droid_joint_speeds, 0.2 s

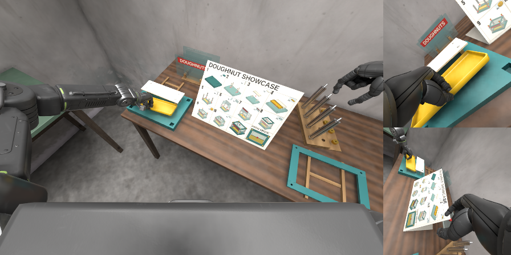R joints 113 102 -91 119 101 -74 -6, 392 -408 389, 0 0 -100, 91 42 0, 18, tips 12 18 105, 13 61 106, 5 36 62, -8 33 55, -18 33 50. L joints 84 42 -122 80 66 -19 35, 602 218 85, 1 1 -100, -90 43 0, 0, tips 12 -34 104, 17 -44 105, 2 -43 105, -9 -36 47, -18 -35 43. Torso joints 793. Base. Head 0 58. Camera 122 -1 668, 52 0 -85, 0 -100 0

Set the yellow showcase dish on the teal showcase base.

[0.00, 0.00, 0.00, 0.00, 0.00, 0.00, 0.00, 0.77, 0.000, 0.000, 0.000, 0.000, 0.000, 0.000, 0.000, 0.000, 0.000, 0.000, 0.000, 0.000, 0.000, 0.000, 0.000, 0.04, -0.11, -0.22, -0.20, 0.81, 0.27, -0.88, 1.00, 0.000, 0.000, 0.000, 0.000, 0.000, 0.000, 0.000, 0.000, 0.000, 0.000, 0.000, 0.000, 0.000, 0.000, 0.000, 0.000, 0.000, 0.000, 0.00, 0.00, 0.00]
